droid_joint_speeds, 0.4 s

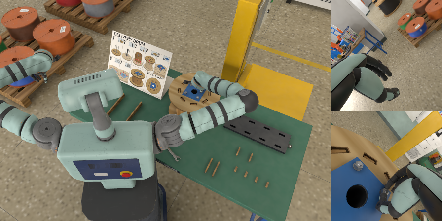R joints 77 98 -94 121 -148 66 -110, 434 -424 194, 0 -1 -100, 87 -49 0, 4, tips 14 27 91, 15 50 92, 6 37 62. L joints 102 93 -87 125 122 -127 160, 399 376 348, 0 0 -100, -41 -91 0, 27, tips 13 -20 104, 18 -59 105, 3 -59 105. Torso joints 345. Base. Camera -466 -208 1289, 57 -1 -82, -3 -100 -1

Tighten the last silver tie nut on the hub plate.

[0.15, -0.52, 0.03, -0.24, -0.22, 1.61, 0.89, 1.00, 0.007, 0.043, -0.029, 0.011, -0.046, -0.033, 0.000, -0.001, -0.007, 0.00, 0.00, 0.00, 0.00, 0.00, 0.00, 0.00, 0.67, 0.000, 0.000, 0.000, 0.000, 0.000, 0.000, 0.000, 0.000, 0.000, 0.000, 0.000, 0.000, 0.000]
